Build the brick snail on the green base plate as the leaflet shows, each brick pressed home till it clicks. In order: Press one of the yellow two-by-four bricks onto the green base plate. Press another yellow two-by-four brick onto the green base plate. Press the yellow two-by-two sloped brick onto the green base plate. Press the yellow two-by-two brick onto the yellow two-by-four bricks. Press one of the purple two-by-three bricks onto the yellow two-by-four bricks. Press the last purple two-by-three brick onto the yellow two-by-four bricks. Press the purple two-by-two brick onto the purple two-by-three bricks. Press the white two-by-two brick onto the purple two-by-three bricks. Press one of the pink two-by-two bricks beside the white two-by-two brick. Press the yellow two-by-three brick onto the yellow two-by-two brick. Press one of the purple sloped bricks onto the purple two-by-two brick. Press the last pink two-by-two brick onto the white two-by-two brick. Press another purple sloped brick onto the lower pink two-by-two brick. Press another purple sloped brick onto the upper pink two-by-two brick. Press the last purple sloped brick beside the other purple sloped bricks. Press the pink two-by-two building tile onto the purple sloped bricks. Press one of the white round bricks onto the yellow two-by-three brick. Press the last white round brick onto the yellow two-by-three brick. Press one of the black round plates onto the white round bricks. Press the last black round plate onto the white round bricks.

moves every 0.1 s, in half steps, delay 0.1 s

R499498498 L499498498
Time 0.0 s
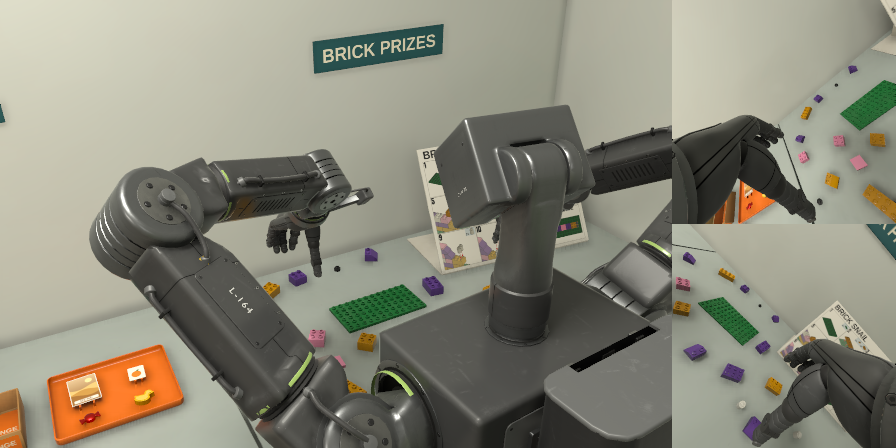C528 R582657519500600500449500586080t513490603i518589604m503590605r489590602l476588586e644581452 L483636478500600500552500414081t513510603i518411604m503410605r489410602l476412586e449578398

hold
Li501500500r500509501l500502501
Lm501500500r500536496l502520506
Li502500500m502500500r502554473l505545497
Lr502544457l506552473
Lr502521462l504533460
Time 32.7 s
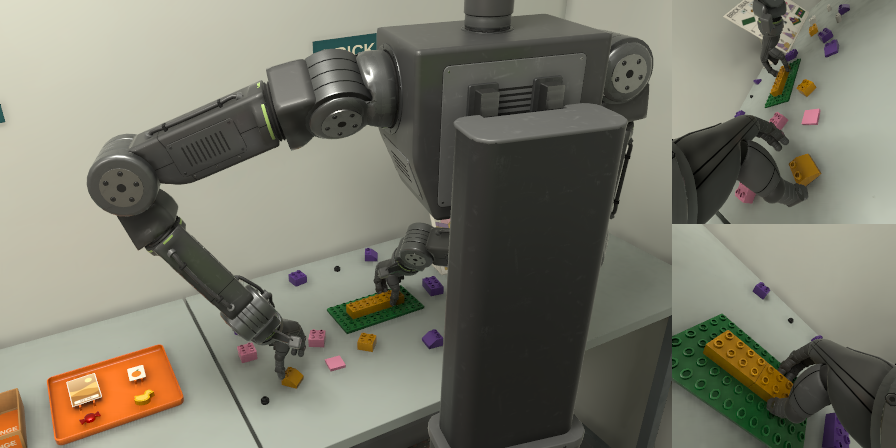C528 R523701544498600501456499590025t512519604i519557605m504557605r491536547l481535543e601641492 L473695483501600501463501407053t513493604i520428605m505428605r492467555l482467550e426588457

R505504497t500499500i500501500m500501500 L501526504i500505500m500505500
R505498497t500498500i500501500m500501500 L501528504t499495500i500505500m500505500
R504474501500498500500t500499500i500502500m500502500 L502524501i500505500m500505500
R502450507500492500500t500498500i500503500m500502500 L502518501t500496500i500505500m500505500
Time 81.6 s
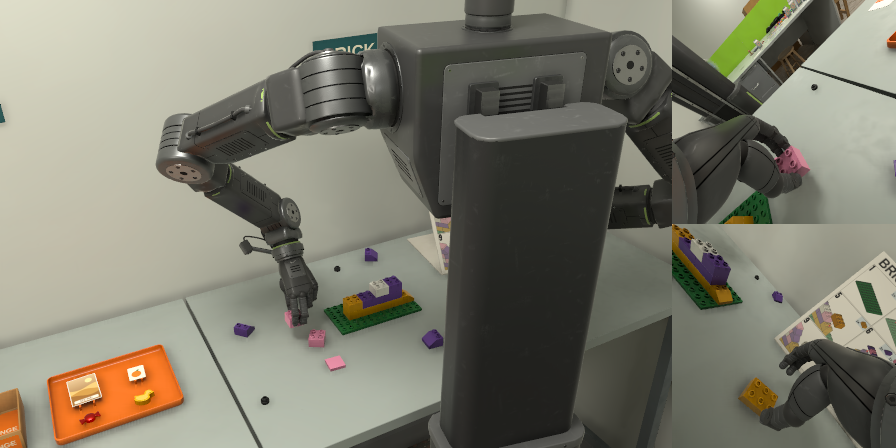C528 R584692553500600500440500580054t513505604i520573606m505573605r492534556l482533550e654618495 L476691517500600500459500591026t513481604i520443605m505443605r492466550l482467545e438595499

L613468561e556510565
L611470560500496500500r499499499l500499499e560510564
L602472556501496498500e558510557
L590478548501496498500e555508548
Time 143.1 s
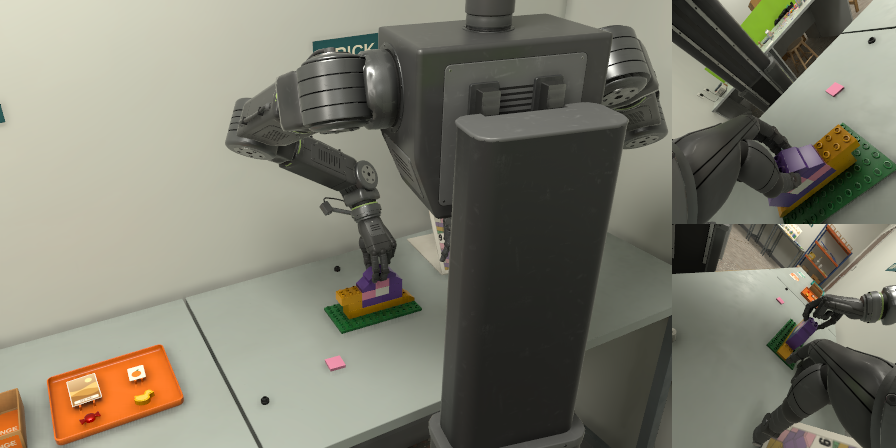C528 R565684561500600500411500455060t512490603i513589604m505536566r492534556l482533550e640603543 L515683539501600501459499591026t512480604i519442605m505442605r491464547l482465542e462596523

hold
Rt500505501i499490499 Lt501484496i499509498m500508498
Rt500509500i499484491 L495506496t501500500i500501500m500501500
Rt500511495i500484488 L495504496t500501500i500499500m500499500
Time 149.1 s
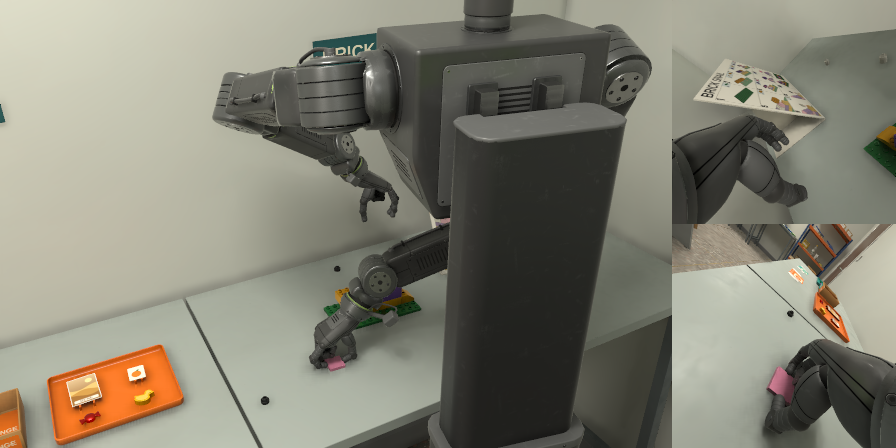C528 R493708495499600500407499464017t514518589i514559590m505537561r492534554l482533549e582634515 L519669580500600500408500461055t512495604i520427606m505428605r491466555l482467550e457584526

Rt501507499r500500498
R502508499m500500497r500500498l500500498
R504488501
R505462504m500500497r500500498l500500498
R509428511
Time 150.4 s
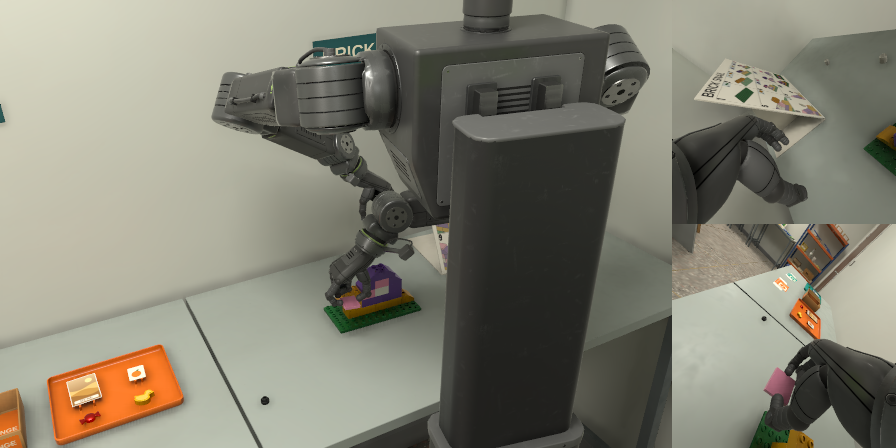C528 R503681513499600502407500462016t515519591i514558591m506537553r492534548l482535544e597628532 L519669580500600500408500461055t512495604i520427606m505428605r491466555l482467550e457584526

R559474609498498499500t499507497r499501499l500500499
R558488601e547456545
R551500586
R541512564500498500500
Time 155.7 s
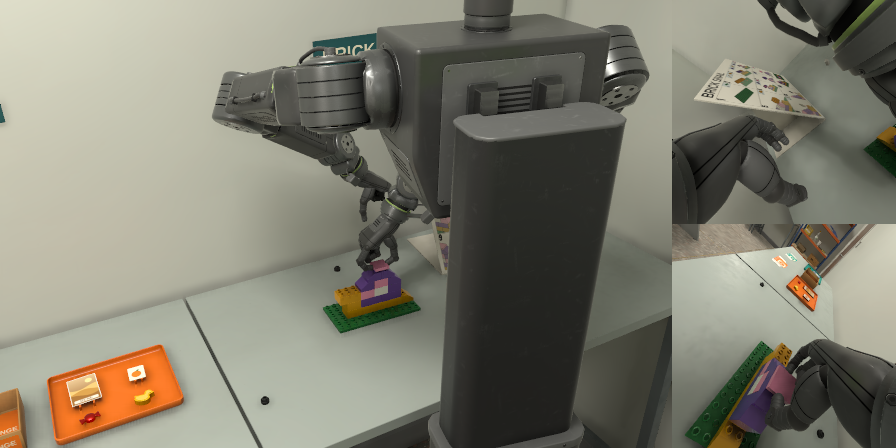C528 R518681542508600504407509464016t514519591i515558590m506538553r491536547l482535543e607618544 L519669580500600500408500461055t512495604i520427606m505428605r491466555l482467550e457584526

hold
Rt499506498i501492498
hold
R501500498t499503499i500496499
R501498498t501500500i500499500
R501496498t500499500i500501500
R501496498t500498500i500501500
R501492498499500504500t499497500i500502500
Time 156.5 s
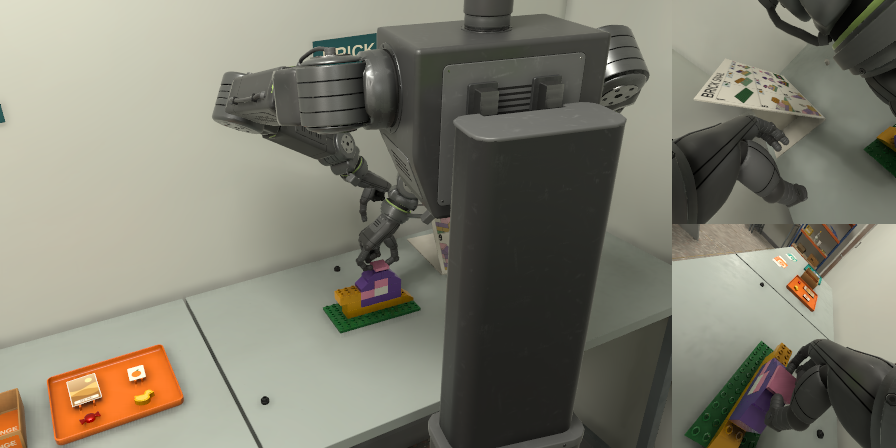C528 R518681542508600504407509464018t515518591i514559590m506538553r491536547l482535543e607618544 L519669580500600500408500461055t512495604i520427606m505428605r491466555l482467550e457584526

R501488498494500513500t500497500i500502500
R499484498493500517500t500496500i500503500
R496484499494500513500t500498499i500503500m500499503r500500501l500500501
R496488499i499503501m500500505r500500503l501499504
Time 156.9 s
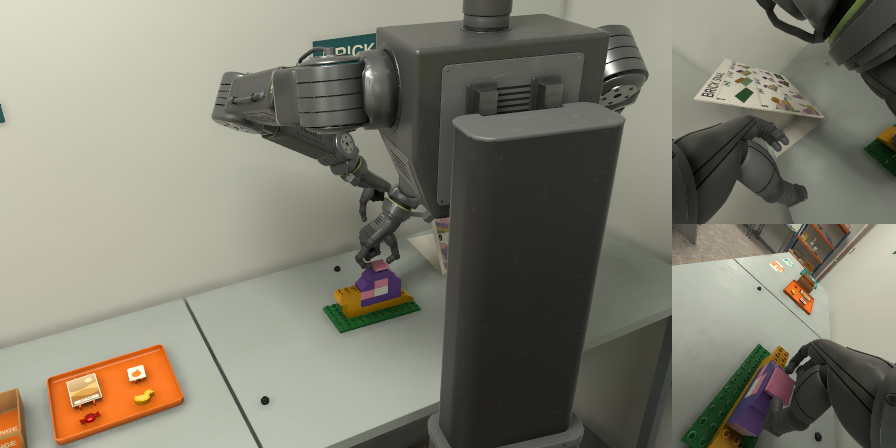C528 R518680542503600502407503464022t514515591i514561590m506538553r491536547l482535543e609618544 L519669580500600500408500461055t512495604i520427606m505428605r491466555l482467550e457584526

Rt499500500r500499503l500499503
R499496498m499500505r500498505l501499505
Rm499500504r500499503
Rm500499504r500500503l501499503
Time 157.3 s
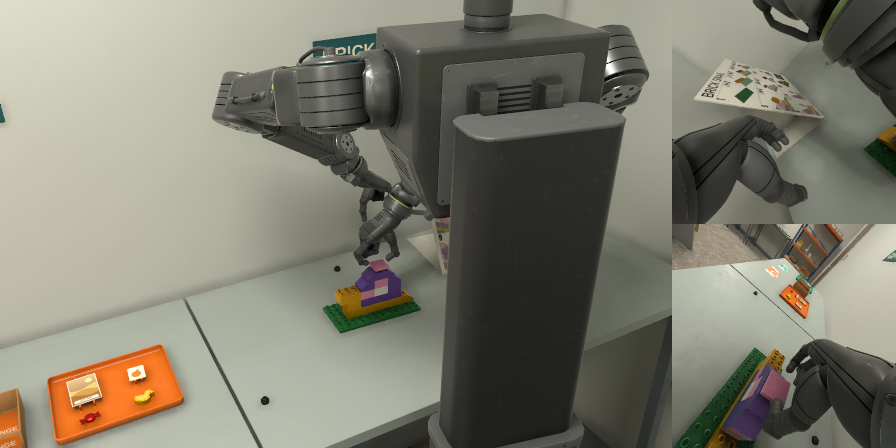C528 R517678542500600500407500464024t513514591i513564591m506537558r491535551l482534546e609618544 L519669580500600500408500461055t512495604i520427606m505428605r491466555l482467550e457584526

Rr500500502
Rt500503500i500497500r500499503l500500502
R501500498t501505500i501495500m500500501r500499502l500500501
hold
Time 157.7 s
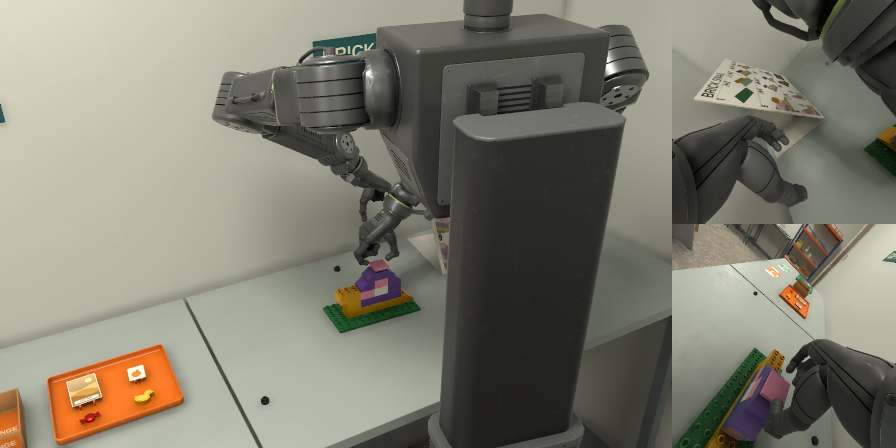C528 R517678542500600500407500464021t513516591i514562591m506536562r492534555l482533550e609618544 L519669580500600500408500461055t512495604i520427606m505428605r491466555l482467550e457584526

Ri500495500
R501500498t500502500i500495500
Ri501495500
Rt500503500i501495500
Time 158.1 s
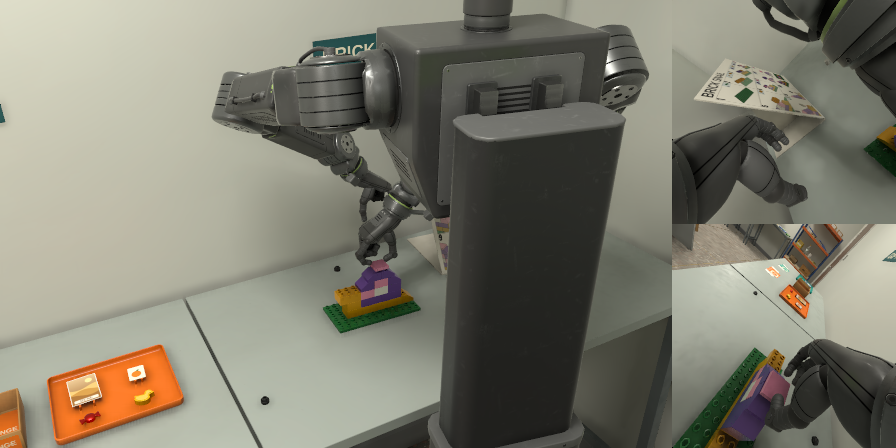C528 R517678542500600500407500464015t514519591i514557591m505536563r492534555l482533550e609618544 L519669580500600500408500461055t512495604i520427606m505428605r491466555l482467550e457584526

Rt500504499i500495500
Ri500495500
Rt500504500i500495500
Rt501503500i501495500
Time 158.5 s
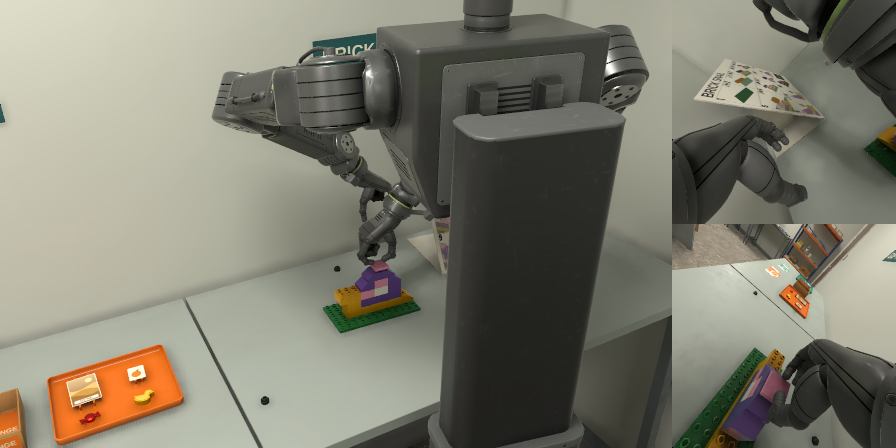C528 R517678542500600500407500464008t514523590i515551592m505536563r492534555l482533550e609618544 L519669580500600500408500461055t512495604i520427606m505428605r491466555l482467550e457584526

Rt501504500i501495500
Rt500504500i500495500
Rt500504500i500495500
Rt500504500
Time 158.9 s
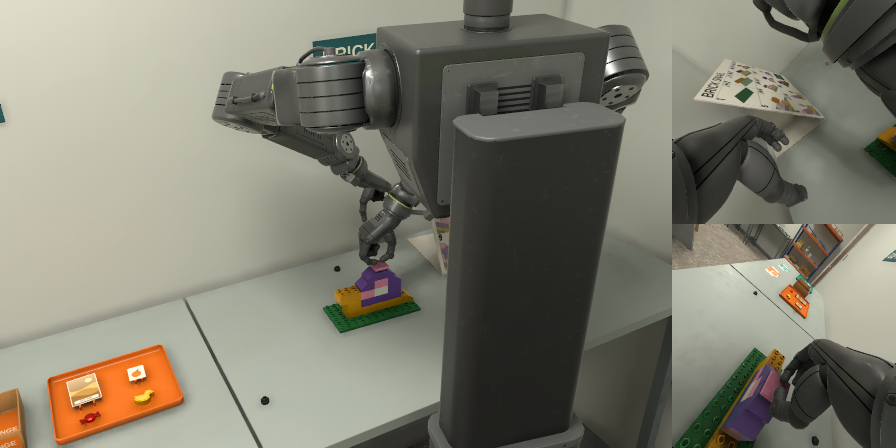C528 R517678542500600500407500464000t515528590i516544592m505536563r492534555l482533550e609618544 L519669580500600500408500461055t512495604i520427606m505428605r491466555l482467550e457584526

Rt500504500
Rt500504500
R501500498t500504500
Rt500505500
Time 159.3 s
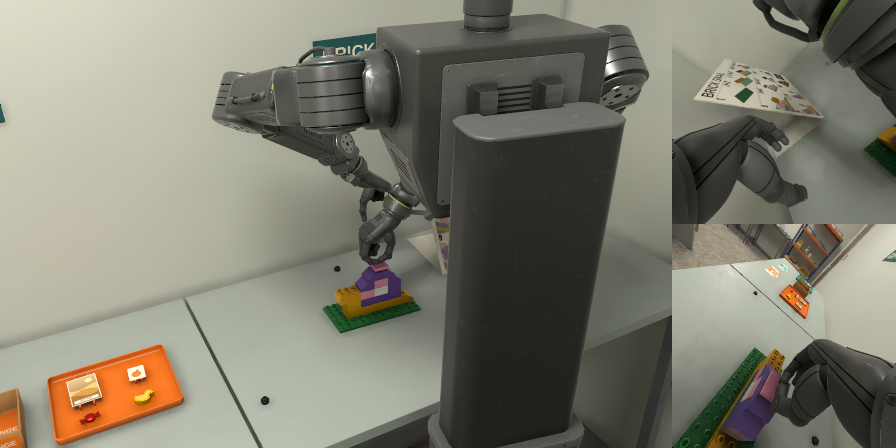C528 R517678542500600500407500464000t515532591i516543592m505536563r492534555l482533550e609618544 L519669580500600500408500461055t512495604i520427606m505428605r491466555l482467550e457584526

Rt500505500
R501500496t500502498i500497498m500500499
R501502496t501502498i501496498m500500498r500500498l500500498
Rm500500497
R501502498m500500497r500500497
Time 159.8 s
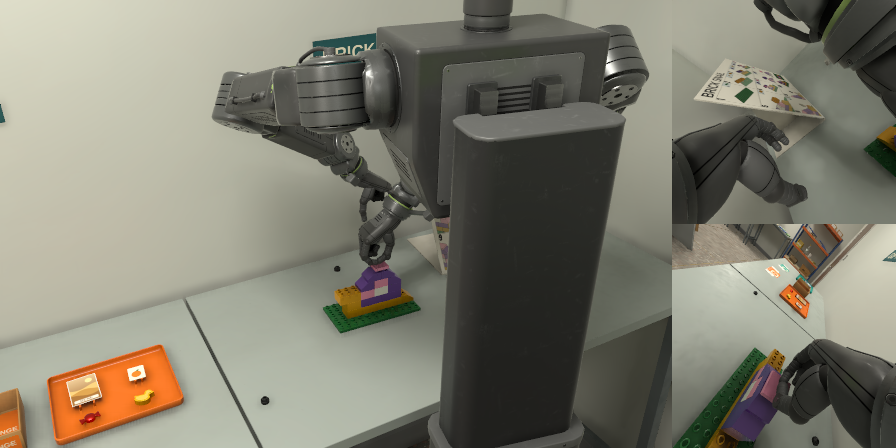C528 R517679542500600500407500464000t515533590i516542592m506537561r492534554l482533549e609618543 L519669580500600500408500461055t512495604i520427606m505428605r491466555l482467550e457584526

Rm500500497l501501498
R501502498r500501498
R501504498
R501508498i500498498m500500499r500501499l500500499
R502512499t500502499
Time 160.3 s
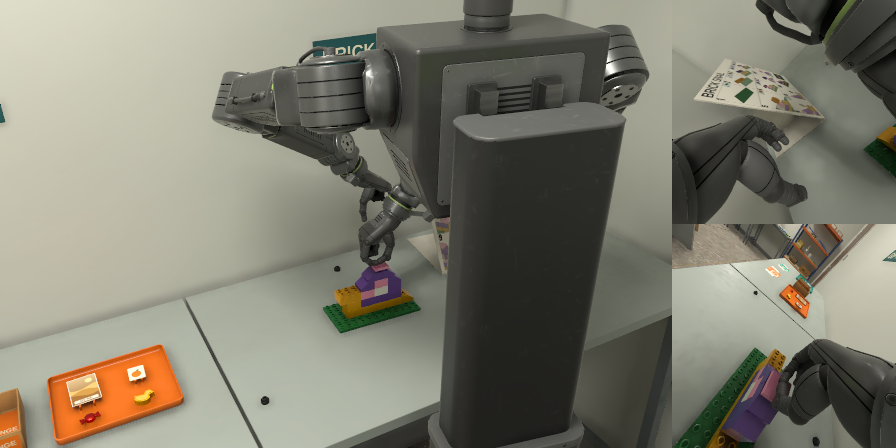C528 R517679542500600500407500464000t515533590i516542591m506537558r492535552l482534547e609618543 L519669580500600501408500461055t512495604i520427606m505428605r491466555l482467550e457584526

R502516499t501505497i501496497
R502520499t501509496i501493496m500500498r500500498l500500499
R502520499l500500498
Rm500500497r500500498
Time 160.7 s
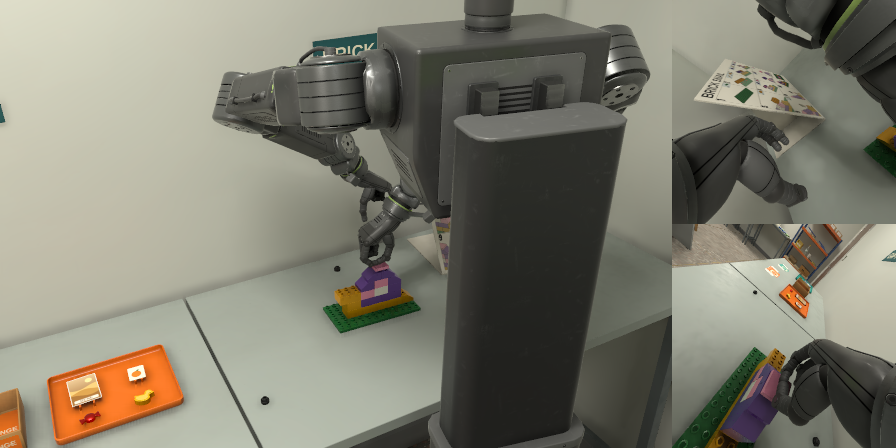C528 R516680542500600500407500464000t515534589i517542589m506537556r492535550l482534546e609618543 L519669580500600501408500461055t512495604i520427606m505428605r491466555l482467550e457584526

Rr500501498l500501498
hold
Rm500501499r500501498
Rm500501499l500501499
Rm500501499
R505520497
hold
hold
R505522497
R505524497
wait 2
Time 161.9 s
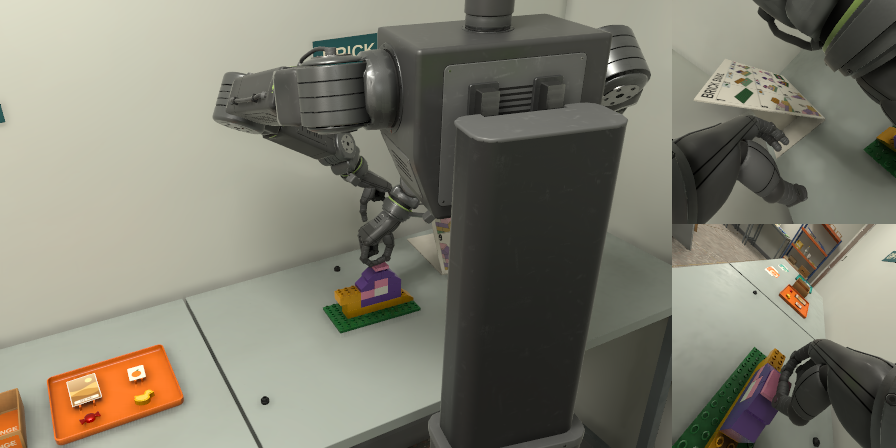C528 R516680542499600500407499464000t515534588i518542589m506538553r492536547l481535543e608618543 L519668580500600501408500461055t512495604i520427606m505428605r491466555l482467550e457584526

R505526497
R505528497i500493498
hold
R505528497
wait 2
R504516499t501507499i500495499
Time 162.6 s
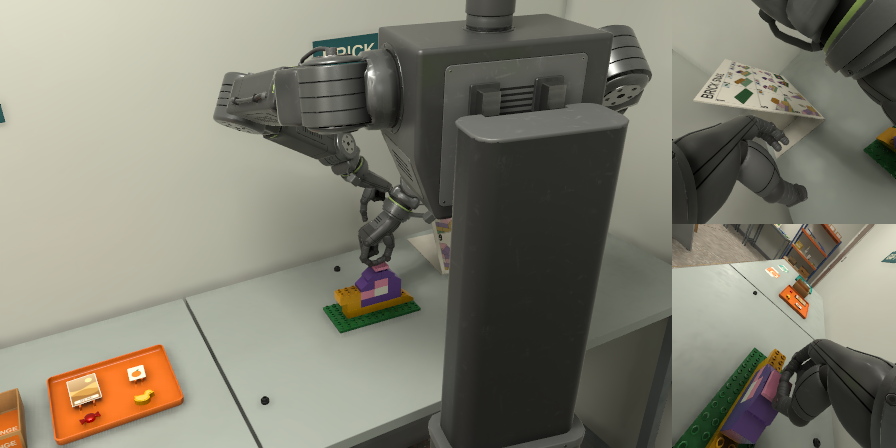C528 R516680542499600500407499464000t515533588i517541589m506538553r492536547l481535543e608618543 L520668580500600501408500461055t512495604i520427606m505428605r491466555l482467550e457584526

R505504497t500500501i499503502m500499504r500499501l501498502
R505498497t499491503i498512503m500498507r500499505l500499504
R505492497t499488502i497515503m500500506r500498508l500498504
R503482497t500488502i498517503m500500505l500499503
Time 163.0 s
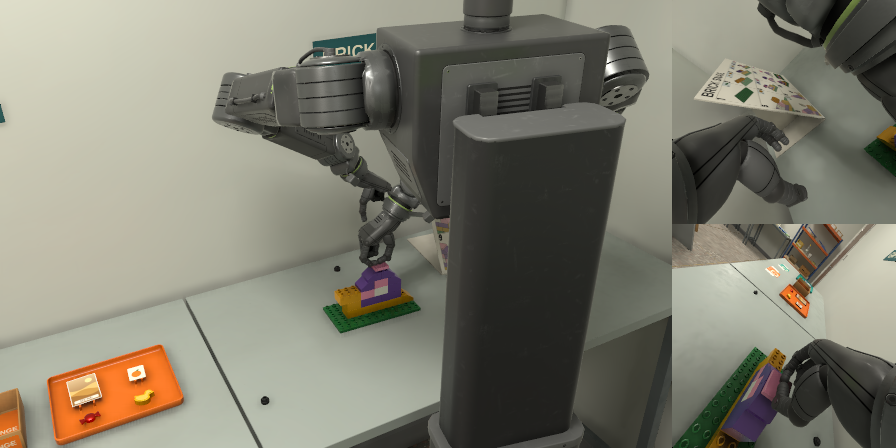C528 R517679542500600500407500464002t514528590i516549590m506536559r492534552l482534546e609618543 L519669581500600500408500461055t512495604i520427606m505428605r491466555l482467550e457584526

R501478496t500491501i497513501m500500504
R501480496t500497500i498505500l501500501
Ri500499500l500500501
Rt500501500l500500501
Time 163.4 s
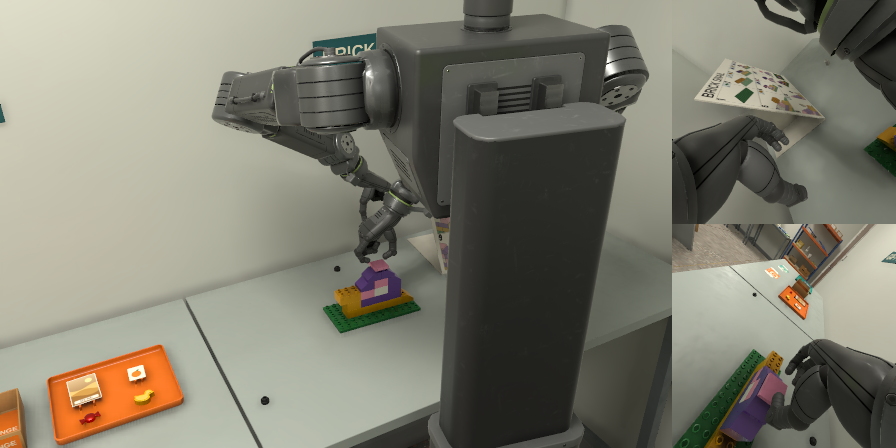C528 R517676542500600500407500464015t514520590i514560592m506536563r492533555l482533548e610617544 L519668580500600501408500461055t512495604i520427606m505428605r491466555l482467550e457584526

Ri500497500l500500501
Rl501500502
hold
Rt500504500i500495500
R502504499
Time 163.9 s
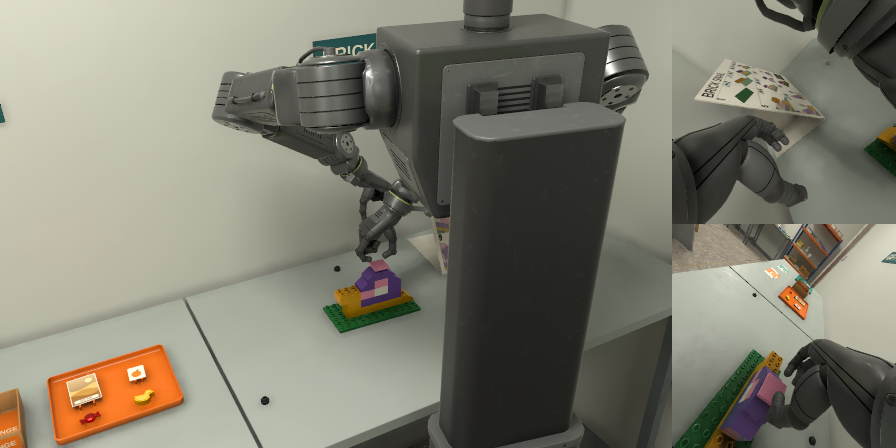C528 R517676542500600500407500464012t514522591i514557592m506536563r492533555l483533550e610617544 L519669580500600500408500461055t512495604i520427606m505428605r491466555l482467550e457584526

R504508501t500504500i500495500
R504510501i501495500
R502508499t500502500i501495500
R501506498t500502500i501495500
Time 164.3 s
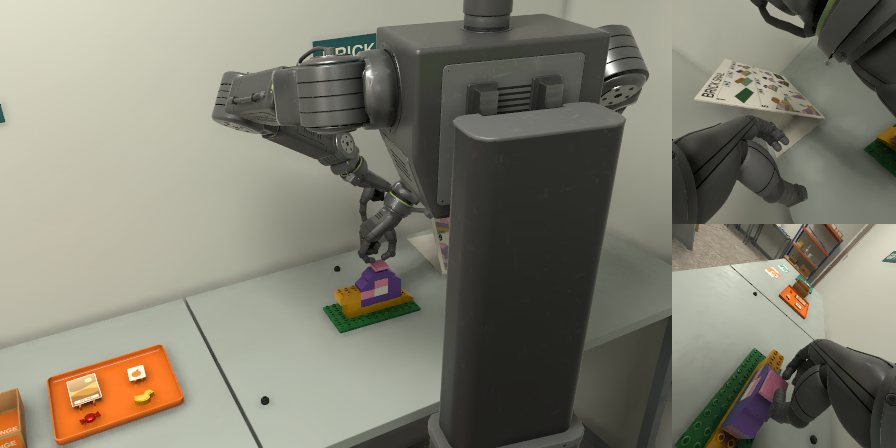C528 R517677542500600500407500464005t514526591i515551592m506536563r492533555l483533550e610618544 L519669580500600500408500461055t512495604i520427606m505428605r491466555l482467550e457584526

R501506498t500503500i500495500
Rt500503500i500495500
R501504496t500504500i500495500
R501504496t500504500
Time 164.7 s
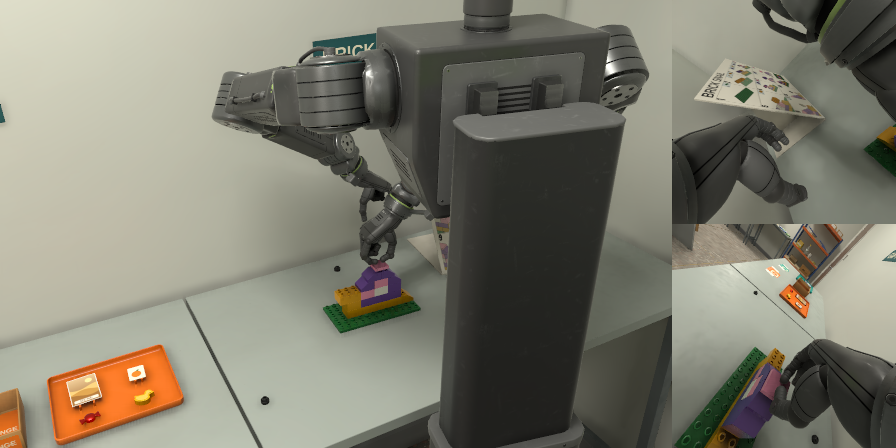C528 R517678542500600500407500464000t514529591i516544592m506536563r492533555l483533550e610618543 L519669580500600500408500461055t512495604i520427606m505428605r491466555l482467550e457584526

R501504496t500504500
R501504498t500504500i500499499
R501504498t500504500
R499504498
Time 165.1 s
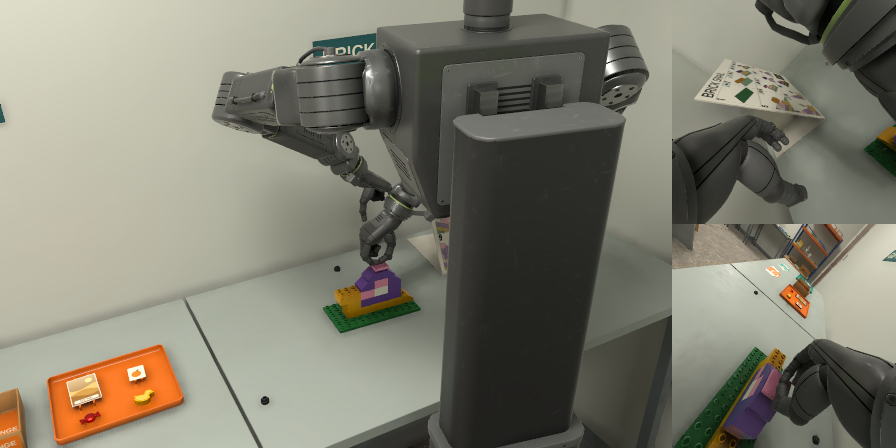C528 R517679542500600500407500464000t514533591i516543591m506536563r492533555l483533550e609618543 L519669580500600500408500461055t512495604i520427606m505428605r491466555l482467550e457584526

Rt501503498i501496498m500500499
R497504497t501505496i501493496m500500497r500500498l500500498
Rt502508495i502492495
Rt501508496m500500497r500500497
R499502496m500500497l500500498
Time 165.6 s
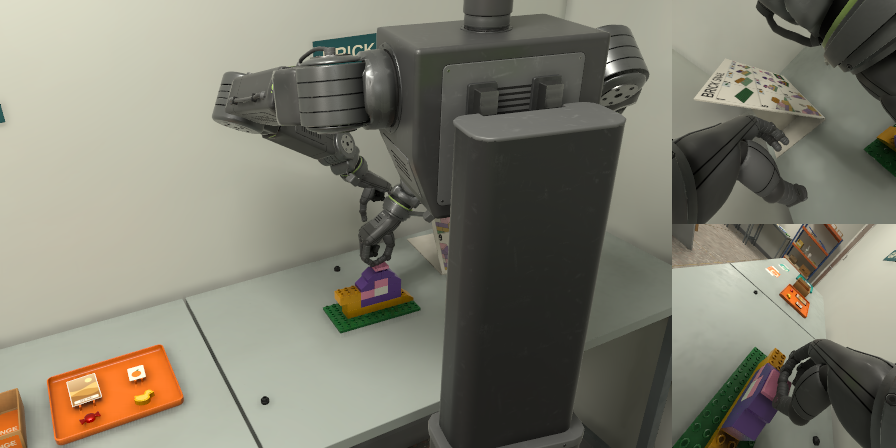C528 R517679542500600500407500464000t514534590i517541590m506536560r492533554l482533548e609618543 L519669580500600500408500461055t512495604i520427606m505428605r491466555l482467550e457584526

Rr500500498
Rm500500497r500500498l501500498
Rr500500498l501501498
Rm500500497r500500498
Rr500500498l500500498
R501502498t502507496l500500499
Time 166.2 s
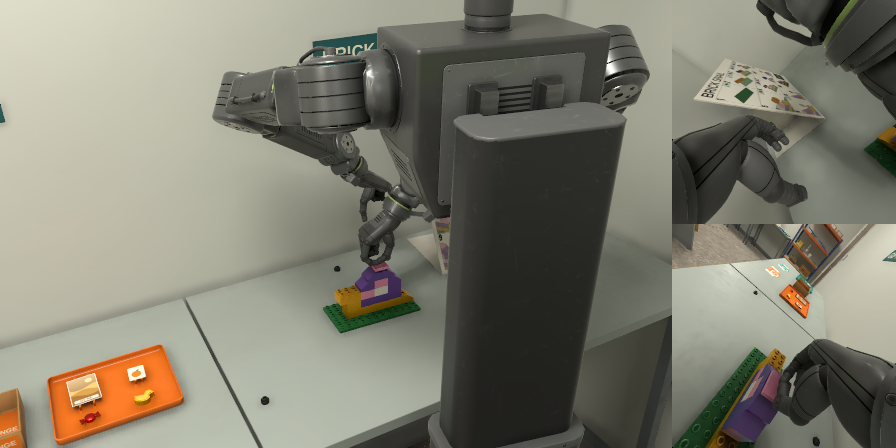C528 R517679542500600500407500464000t514533590i516541591m506536555r492533550l483534545e609618543 L519669580500600500408500461055t512495604i520427606m505428605r491466555l482467550e457584526

R501498498t501501499i500501499m500500501r499500500
R501496498t499488502i498516502r500500502l500500501
R501494498t497480501i497522501m499500505r500500504l500499505
R501492498t498480502i497523501
Rt500487500i498518499m500500505
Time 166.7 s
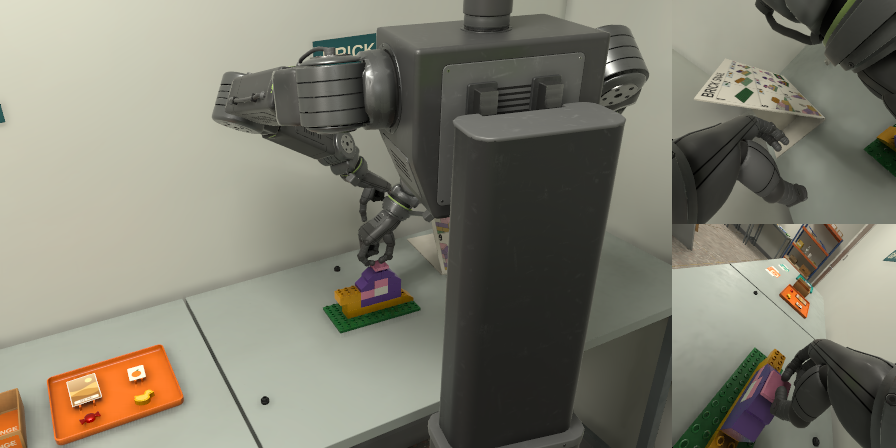C528 R517679542500600500407500464014t512520591i514558592m505536558r492533552l482533547e609618543 L519669580500600500408500461055t512495604i520427606m505428605r491466555l482467550e457584526

Ri499507499m500500504r500500502
Rt500498499l500500501
R502498499
Rr500501501
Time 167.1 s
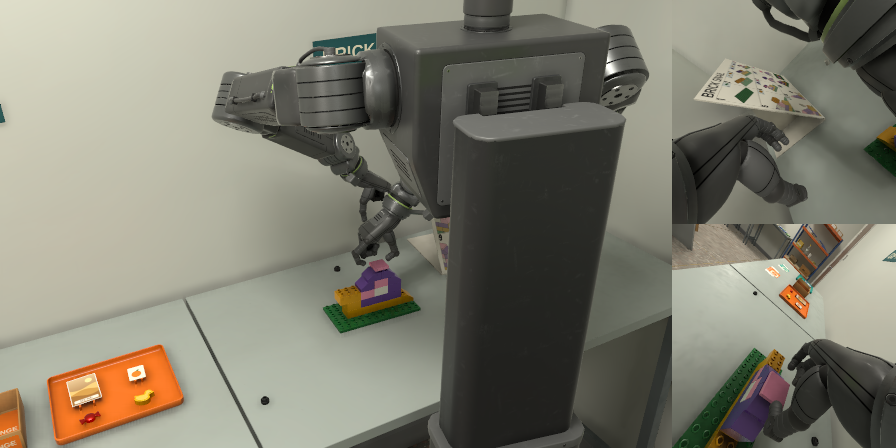C528 R517678542500600500407500464028t513512591i513569591m505536562r492533554l482533549e609618543 L519669580500600500408500461055t512495604i520427606m505428605r491466555l482467550e457584526

Rt500499500
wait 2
R502500499
hold
R502502499
R501506498
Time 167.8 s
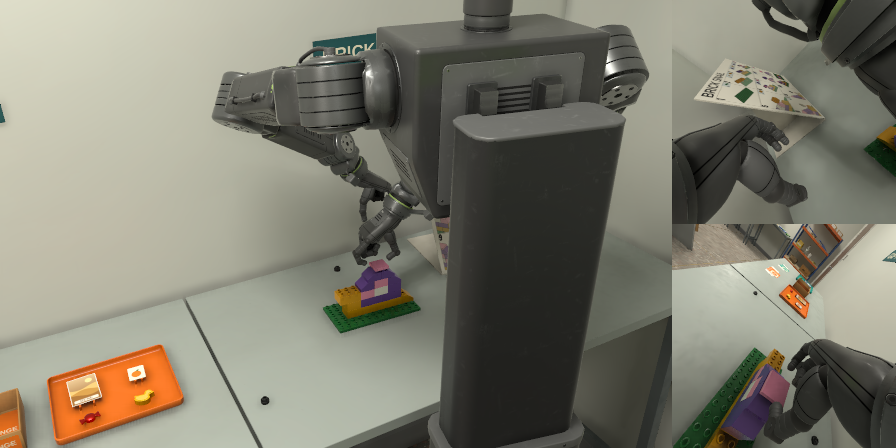C528 R517678542500600500407500464029t512511591i513568591m505536562r492534555l482533550e609618543 L519669580500600500408500461055t512495604i520427606m505428605r491466555l482467550e457584526

R501510498
R501514498
R501514498
R501514498
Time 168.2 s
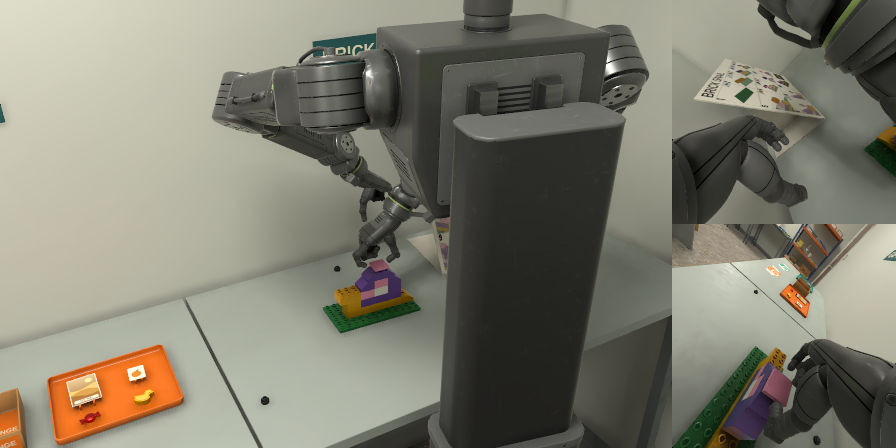C528 R517680542500600500407500464029t512511591i513568591m505536562r492534555l482533550e609618543 L519669580500600500408500461055t512495604i520427606m505428605r491466555l482467550e457584526

hold
hold
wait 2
R501500496
R500500494
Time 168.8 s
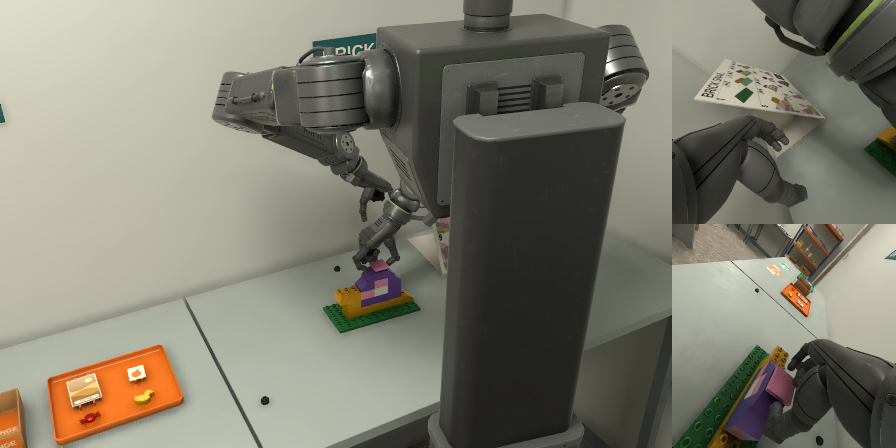C528 R517682542500600500407500464029t512511591i513568591m505536562r492534555l482533550e609619542 L519669580500600500408500461055t512495604i520427606m505428605r491466555l482467550e457584526

hold
R498498493
R497498495
R497498495
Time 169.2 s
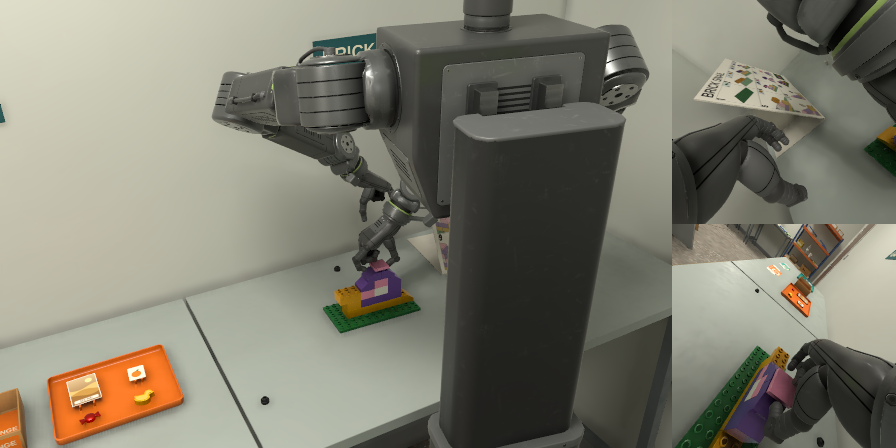C528 R516682541500600500407500464029t512511591i513568591m505536562r492534555l482533550e608619542 L519669580500600500408500461055t512495604i520427606m505428605r491466555l482467550e457584526

hold
R499500498
R499500498
hold
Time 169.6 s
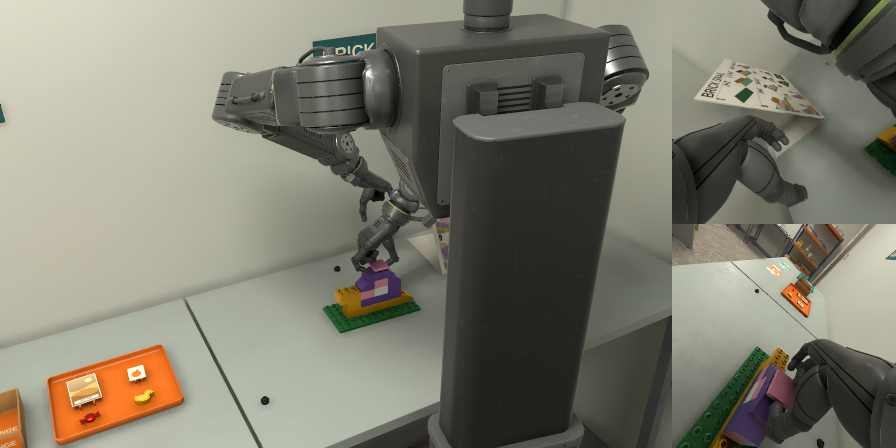C528 R516682541500600500407500464029t512511591i513568591m505536562r492534555l482533550e608619542 L519669580500600500408500461055t512495604i520427606m505428605r491466555l482467550e457584526

hold
hold
hold
R499498498
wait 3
R506492500t501503500i500497501
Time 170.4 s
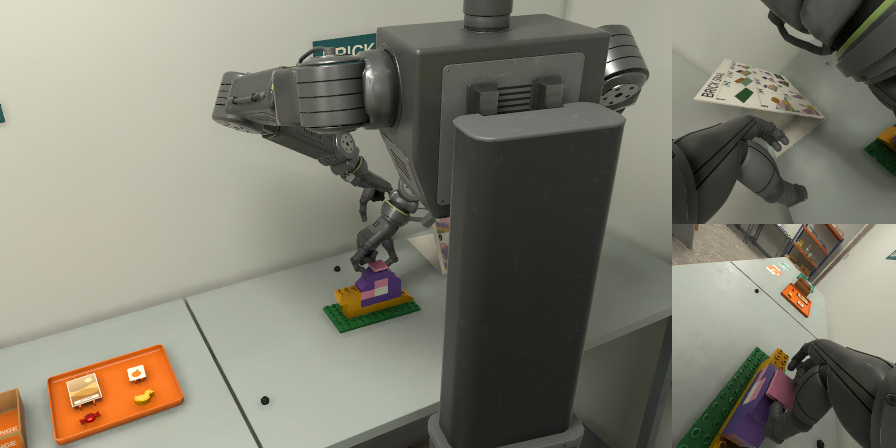C528 R516682541500600500407500464029t512510591i513568591m505536562r492534555l482533550e608619542 L519669580500600500408500461055t512495604i520427606m505428605r491466555l482467550e457584526

R510484501t501506500i500495501
R510478503i501495500e509486513
R505478504i501495500
Ri501495500
